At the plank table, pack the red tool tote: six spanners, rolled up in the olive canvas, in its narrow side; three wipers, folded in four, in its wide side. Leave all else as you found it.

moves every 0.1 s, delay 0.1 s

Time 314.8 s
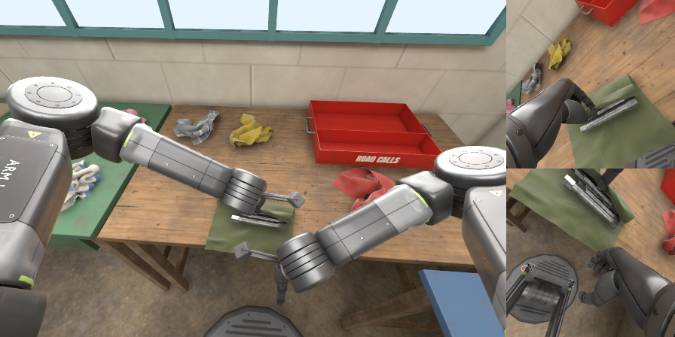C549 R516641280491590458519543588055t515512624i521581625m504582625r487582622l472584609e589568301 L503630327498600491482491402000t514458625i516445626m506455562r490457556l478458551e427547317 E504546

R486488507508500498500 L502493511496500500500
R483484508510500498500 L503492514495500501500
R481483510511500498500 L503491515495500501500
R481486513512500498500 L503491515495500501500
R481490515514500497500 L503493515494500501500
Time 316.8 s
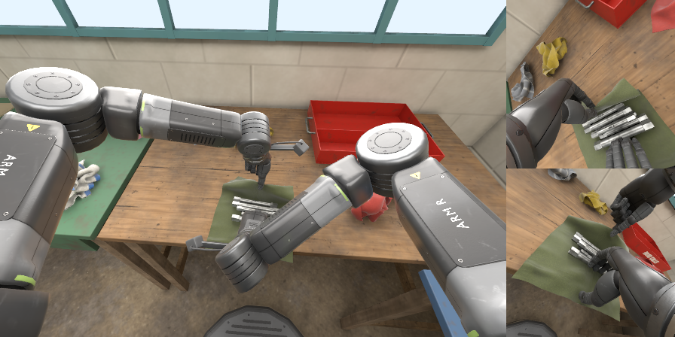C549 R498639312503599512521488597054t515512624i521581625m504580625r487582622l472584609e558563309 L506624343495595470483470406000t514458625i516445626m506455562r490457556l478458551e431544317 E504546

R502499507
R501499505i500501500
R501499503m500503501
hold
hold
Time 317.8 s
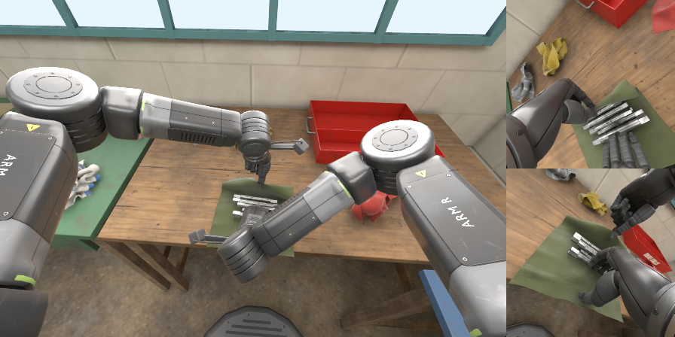C549 R499639315503599512521488597055t515512624i521582625m504581625r487582622l472584609e559562309 L506624344495595470483470406000t514458625i516445626m506455562r490457556l478458551e431544317 E504546

L500493499
Rm500503501 L500492499
L500492499
Rm500503500 L500493498
L500494496
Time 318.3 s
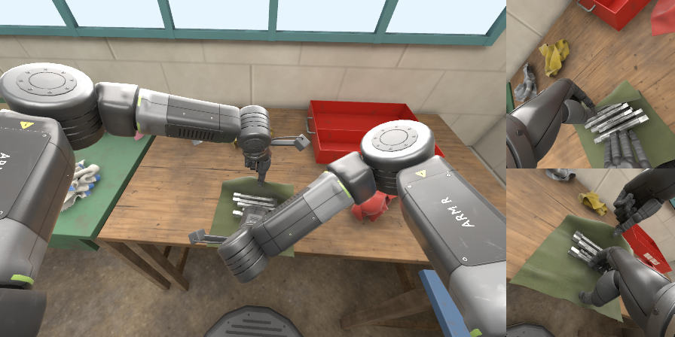C549 R499639315503599512521488597055t515512624i521582625m504582626r487582622l472584609e559562309 L506620344495595470483470406000t514458625i516445626m506455562r490457556l478458551e431543317 E504546

L500494495
L500496495
L500497495
L500498496
L500498497
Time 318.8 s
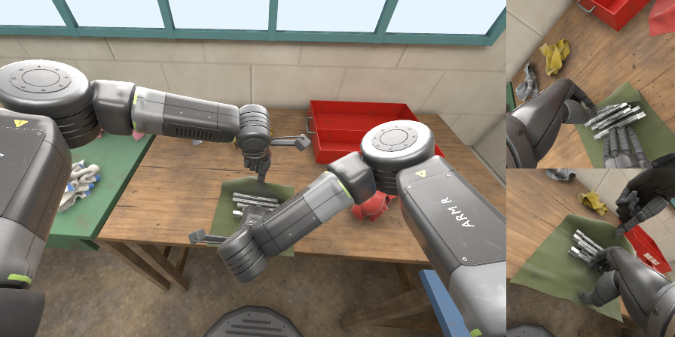C549 R499639315503599512521488597056t515512624i521582625m504582625r487582622l472584609e559562309 L506619342495595470483470406000t514458625i516445626m506455562r490457556l478458551e430542317 E504546

hold
hold
hold
hold
R501500500501500500500t500501500i500499500m500501500l500499500 L500498499
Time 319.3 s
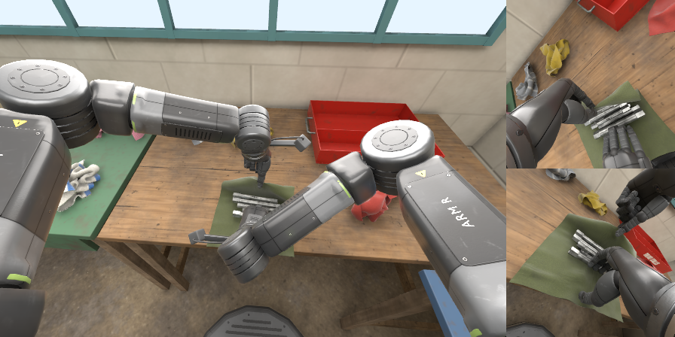C549 R499639315503599512521488597056t515512624i521582625m504582625r487582622l472584609e559562309 L506619341495595470483470406000t514458625i516445626m506455562r490457556l478458551e430542317 E504546

Rt500503500i500498500m500498500r500498500l500498500 L500497498499500500500
R500499500502500500500t501506500i500497500m500499500l500498500 L500496497
R500499500503500499500t501513499i500494500m500497500r500496500l500496500 L500495496499500501500
R500500500504500499500t501519497i500490499m500495499 L500495495498500501500
R500500500504500499500t501517497i500490499m500494499r500496500l500496500 L500494495
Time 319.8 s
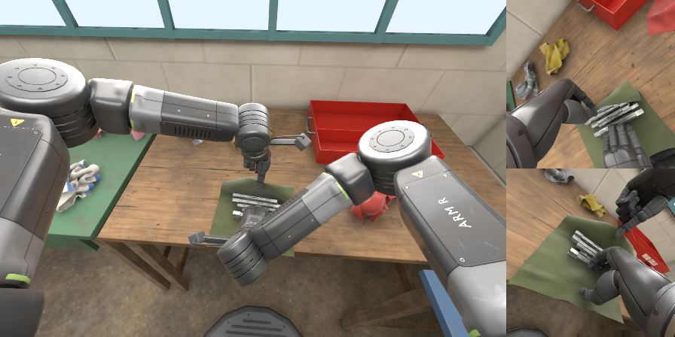C549 R499639315504599515521484596042t516521624i521577625m504579625r487579622l473581609e558562309 L506618340494595469483468407000t514458625i516445626m506455562r490457556l478458551e429541316 E504546

R501499500504500499500t501514497i500490499m500493499 L499495495498500500500
R501499500504500499500t499491502i500501501m500499501r500497500l500498500 L499496494497500500500
R501500500505500500500i500504501m500499501r500497500l500497500 L499497494496500501500
R501500501505500500500t499489503i500503501m500499501 L500498494497500501500
R501499501504500499500m500499501r500497500l500497500e499506499 L500499494497500501500
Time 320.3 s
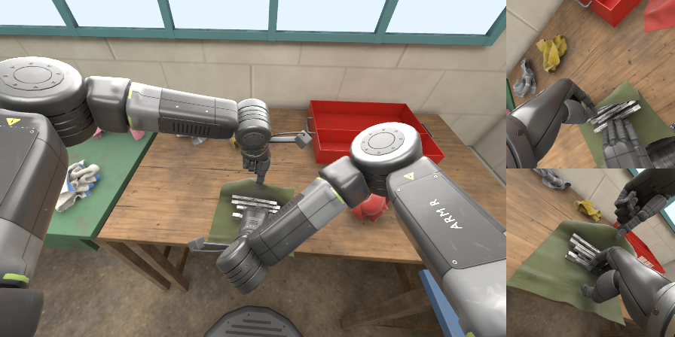C549 R499640316505597523521476595032t515524624i521571625m504571625r487574622l473576609e556563309 L505616338494593464483463409000t514458625i516445626m506455562r490457556l478458551e429541316 E504546

R500499501503500499500r500497500e502508499 L499500495497500501500
R501500501t500501500l500498500 L500500496
R501500501501500500500 L500499497498500500500
hold
hold
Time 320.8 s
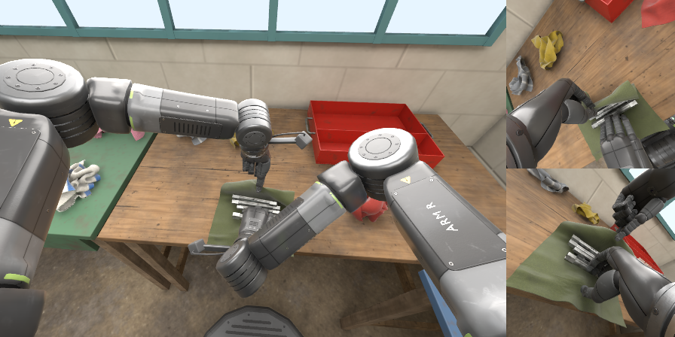C549 R499640317506596527521473594031t515523624i521569625m504570625r487571622l473573609e556566309 L505617336493591460483459410000t514458625i516445626m506455562r490457556l478458551e429541316 E504546

hold
L501499499
hold
Rm500502501
Ri500502501
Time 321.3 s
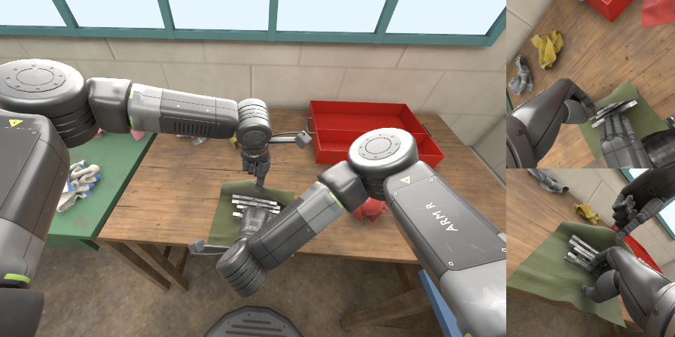C549 R500640317506596527521473594031t515524624i521569625m504569625r487571622l473573609e556566309 L505617336493591460484459410000t514458625i516445626m506455562r490457556l478458551e429541316 E504546

hold
Ri500502500m499502501
R500501500t500499500i500503500m499503501r500501500
R499502500m499503500
R499502500499500500500t500497500i500505500m500505500r500502500l500502500 L500500500
R500503501498500500500t500496500m500505500 L500501501
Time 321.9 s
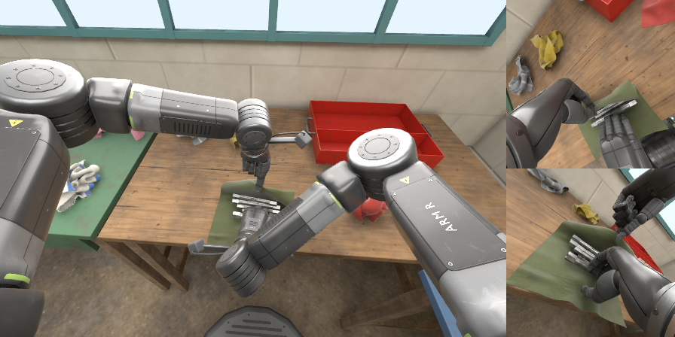C549 R499640317506596527521473594032t514524624i521571625m503571625r487572622l473573609e555566309 L505617336493591460483459410000t514458625i516445626m506455562r490457556l478458551e429541317 E504546

R500503502497500501500t501494500i500506500m500506500r500503500l500503500 L501501502
R501502502497500501500t501492501i500506500m501506501r500503500l500503500 L501502503
R501502503497500501500t502491501i500507500m501507501r500504500l500504500 L501502503
R501502503t502489501i500507500m501508501r500503500 L501502503
R501502503497500500500t502488501i500507500m500508501r500503500l500503500 L501502503e502498500
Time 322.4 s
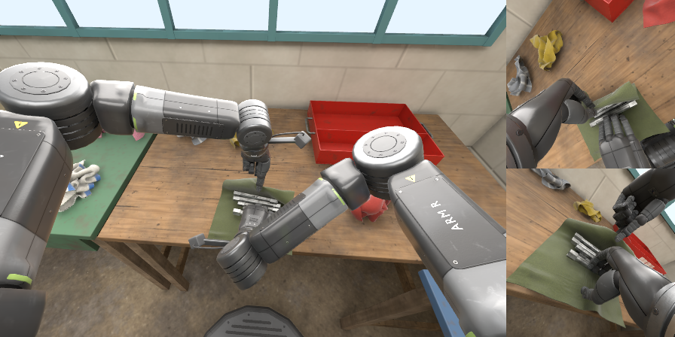C549 R499640318505597522521477595041t514521624i521577625m504576625r487576622l473578609e557565309 L505618338493591460484459410000t514458625i516445626m506455562r490457556l478458551e429542317 E504546

R501502503497500500500t502487500i500507500m500509500r500504500l500503500 L501503503
R501502503498500501500t502486500i500507500m500508500l500503500 L501502503
R501502503498500501500t503485500i500508500m500510500r500504500l500504500 L501502503
R501502502t503485500i500507500r500503500l500504500 L501502503
R501502501499500500500t503484500i500507500m500508501r500503500l500503500 L501502503
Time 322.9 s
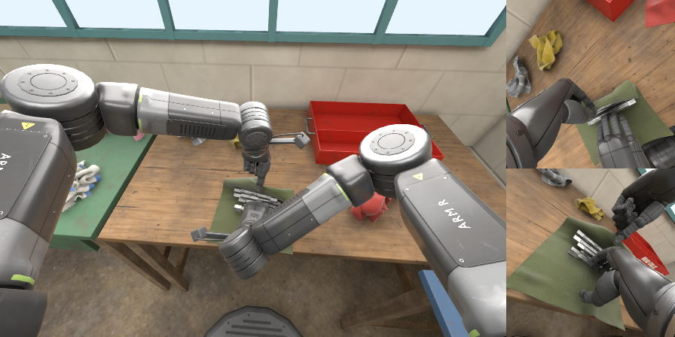C549 R500640320504598518521482596056t515513624i521584625m504584625r487581622l473584609e559564309 L505620340493591460484459410000t514458625i516445626m506455562r490457556l478458551e431543317 E504546

R500503500499500500500t503485500m499507501r500503500l500502500 L501501502
R500503500t502485500 L500500501
Rt502486499m499504500 L500499500
Ri500501500m500503500 L500499500
Rm500502500
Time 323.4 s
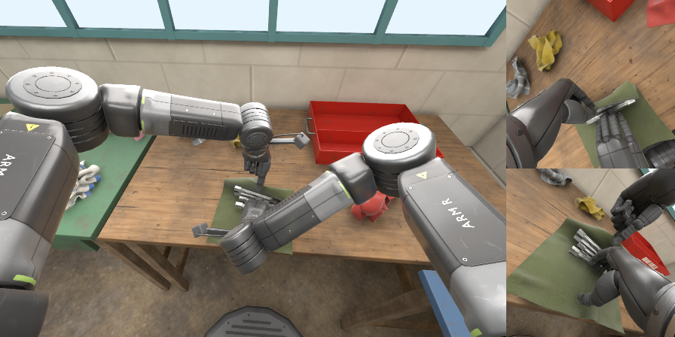C549 R500640321504598517521483596066t515507624i521588625m504588625r487585622l473587609e560563309 L506621341493591460484459410000t514458625i516445626m506455562r490457556l478458551e431544317 E504546

Rt502490499i500499500m500501500
hold
Rt502491499i500499500m500501500
Rt502492500i500498500m500500501
Ri500497500
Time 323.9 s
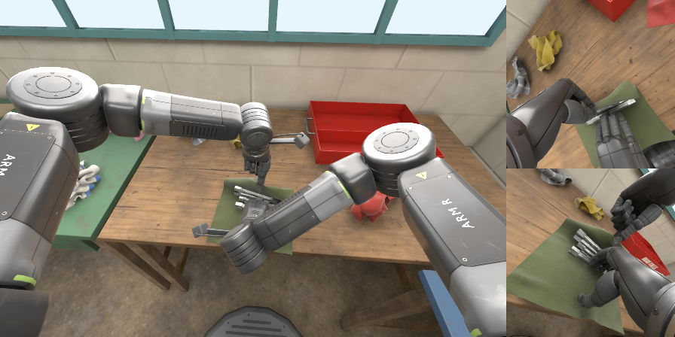C549 R500640321504598517521482596066t515506624i521587625m504587625r487585622l473587609e560563309 L506621341493591460484459410000t514458625i516445626m506455562r490457556l478458551e431544317 E504546

Rt502493500m500499500
Rt501494500
R499503497m500499500
R499501496t501495499 L500499498
R499499494499500501500 L500499496
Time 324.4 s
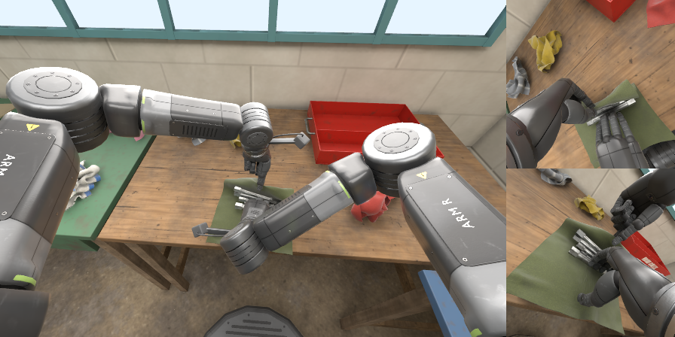C549 R500640321504598517521483596063t515507624i521584625m504585625r487585622l473587609e560563309 L506621341493591460484459410000t514458625i516445626m506455562r490457556l478458551e431544317 E504546

R499495492t501496499 L499499495501500500500
R501491490498500501500t500499500m500499500 L499499493
R504489485497499500500t499505501 L499500492502500500500
R508490481494499501500 L499501491503500500500
R511490476492500502500t499505501 L498502491504500499500
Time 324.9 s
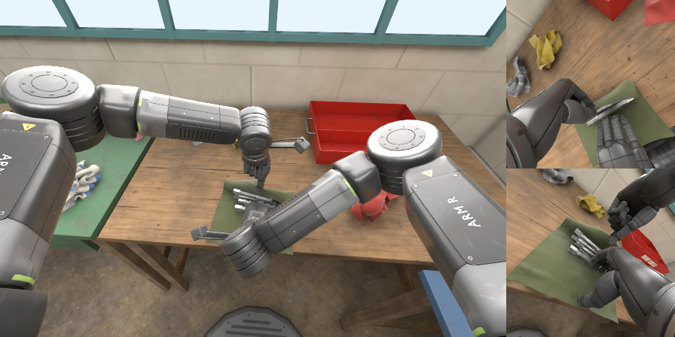C549 R501637316503599513521487597064t516506624i521584625m504584626r487585622l473587609e562562309 L505622338493592462483461409000t514458625i516445626m506455562r490457556l478458551e431544317 E504546

R513491473490500502500 L498503491504500499500
R515493471489499502500 L499504490505500499500
R515493471489499502500 L499505490505500499500
R515494472489499502500 L499505491505500499500
R513496474489500502500 L499505492506500499500
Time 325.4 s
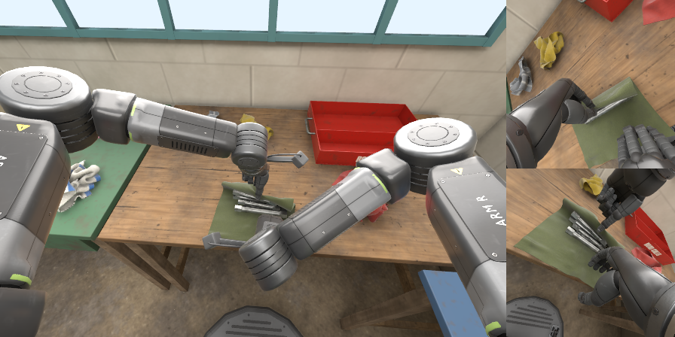C549 R507633301499600495520506598060t515509625i521584625m504584626r487585622l473587609e571560308 L504624334495595470483469406000t514458625i516445626m506455562r490457556l478458551e428544317 E504546

R511498477490500502500 L499505492506500499500e500499500
R510500480491500502500 L499505492506500499500
R509502482491500501500 L499506493506500499500
R507503484492500501500 L499506494506500499500
R506503487493500501500 L499505495506500499500
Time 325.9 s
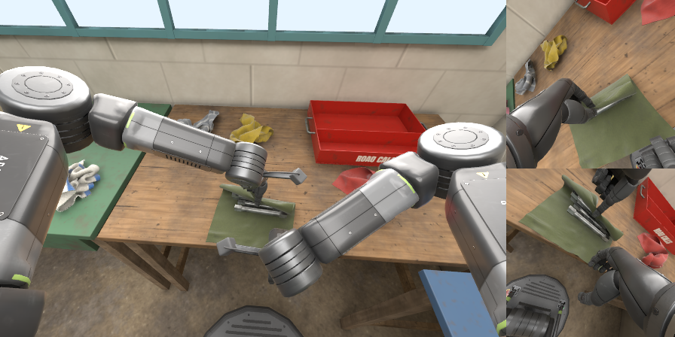C549 R513633290495597477520523595060t515509625i521584625m504584626r487585622l473587609e579561306 L504627331497598480482480404000t514458625i516445626m506455562r490457556l478458551e427544316 E504546

R505503489494500501500 L499504496505500500500
R504502492496500501500 L499503496503500500500
R502501495
R501500498499500500500
R500499499 L500499499501500500500
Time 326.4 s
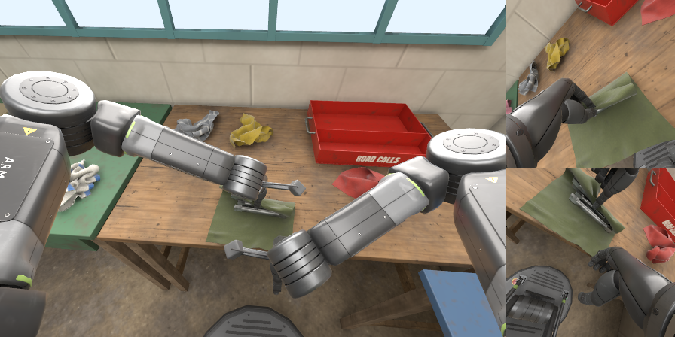C549 R514634285494595470519530593060t515509625i521584625m504584626r487585622l473587609e583562304 L503629330497599486482486403000t514457625i516445626m506455562r490457556l478458551e428545317 E504546

hold
hold
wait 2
L500500499
L500501499
L499502499
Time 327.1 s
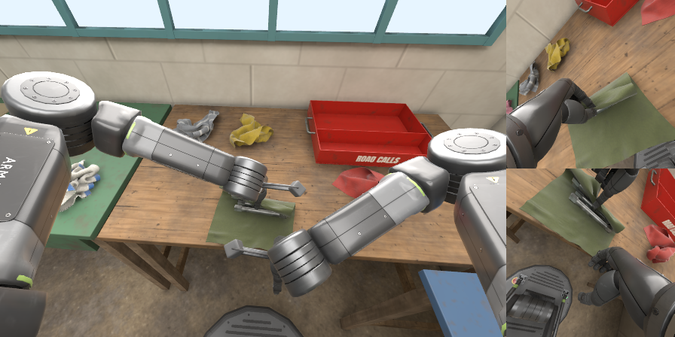C549 R515634285494595470519531593060t515509625i521584625m504584626r487585622l473587609e584562304 L504630330497599487482486403000t514458625i516445626m506455562r490457556l478458551e428546317 E504546

L499502499t507460477
L500502499t505469484i506531483m500500502r500501502l500500501
L500501499t503487494i503515494m500501504r500501503l500501503
L500500498501500499500t501505499i500498499m500501509r500502508l501503506
L499499497502500499500t501503500i499500500m500500506r500501505l501502507
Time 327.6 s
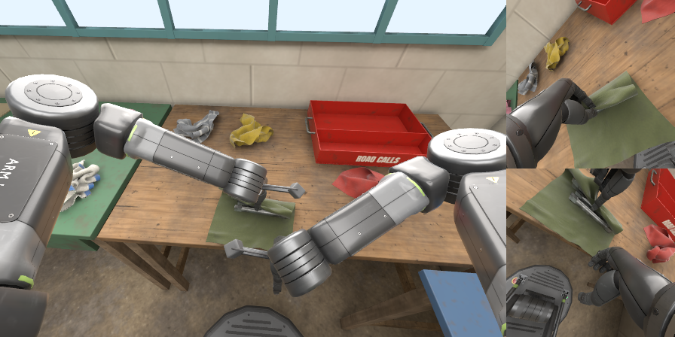C549 R515634285494595470519531593060t515509625i521584625m504584626r487585622l473587609e584562304 L503631330497599487482487403000t514459625i517446626m506456566r490458558l478459553e428547317 E504546

L499499497t501508500i498494500m500500506
L499499498502500500500t501505500i499496500m500501504r500500502l500500502
L500498498t500507500i499492499m500501503l500500501
L500497498t500501500i500498500r500500502
L500495499t500505500i500495500
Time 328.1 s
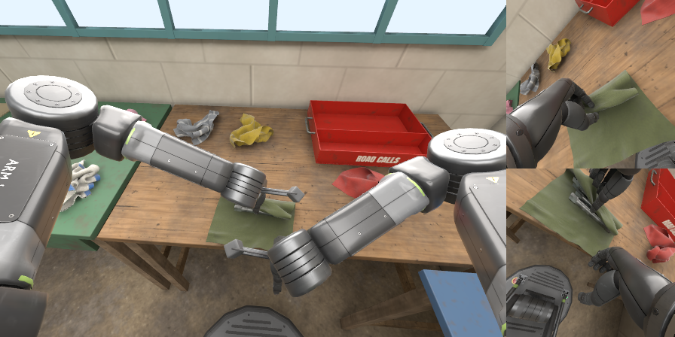C549 R515634285494595470519531593060t515509625i521584625m504584626r487585622l473587609e584562304 L503631329498599490482489402005t515468624i515439625m506457574r490459564l478461559e427547317 E504546

L500494500t500503500i500497500r500501501
L500491503t500505500i499495500r500501501e500492499
L500489506499500500500t500502500i499498500e499490499
L499486510498500500500t500503500i500497500e497489498
L499485512497500501500i500498500
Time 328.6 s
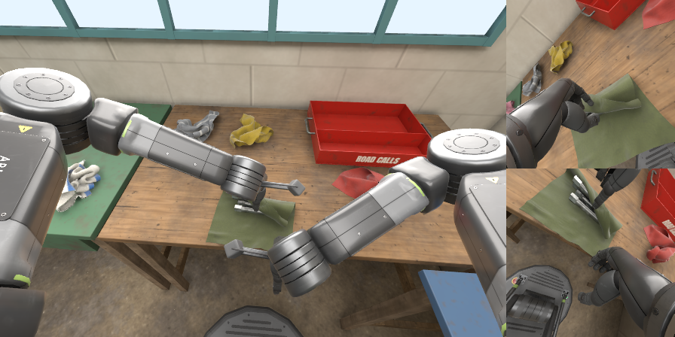C549 R515634285494595470519531593060t515509625i521584625m504584626r487585622l473587609e584562304 L503627331498599488482488402011t515472624i515435625m506457574r490460566l478461559e427544316 E504546

L499482514497500501500
L498485512497500500500
L498488510498500500500
L499492507498500500500
hold
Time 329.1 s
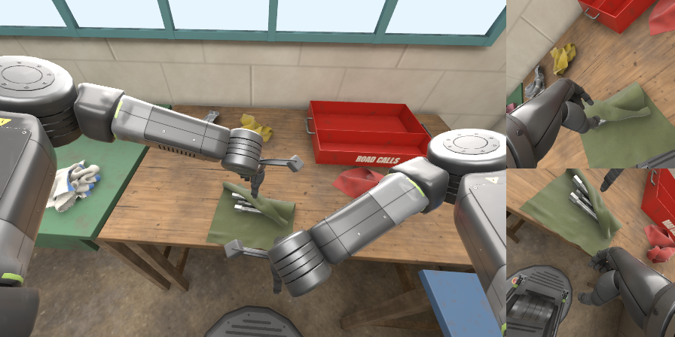C549 R515634285494595470519531593060t515509625i521584625m504584626r487585622l473587609e584562304 L503620337497599484482483403014t515474624i515433625m506457574r490460566l478461559e425540315 E504546

hold
L500499499
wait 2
L500499500499501501500t500501500i500499500
L501499501498502502500t500503500i500497500
L502499503495504502500i500496500
L502500505493506503500
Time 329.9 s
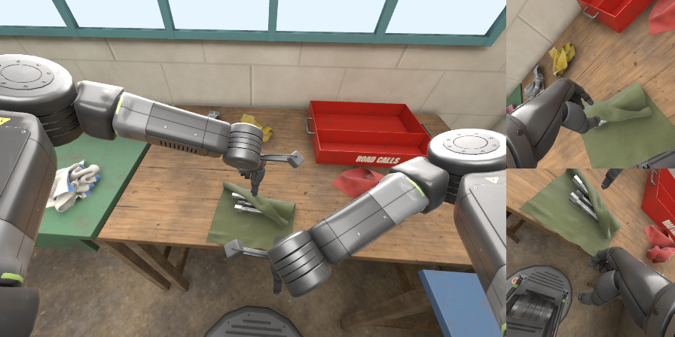C549 R515634285494595470519531593060t515509625i521584625m504584626r487585622l473587609e584562304 L503620338496598481481481404015t515475624i515432625m506457574r490460566l478461559e426539316 E504546

L502500506492507504500t500504500i499496500
L502500506492507504500t500503500i499498500
L503500506492507504500t500506500i500495500
L502500506492508504500t500502500i500498500
L502500506492508504500t500506500i500494500
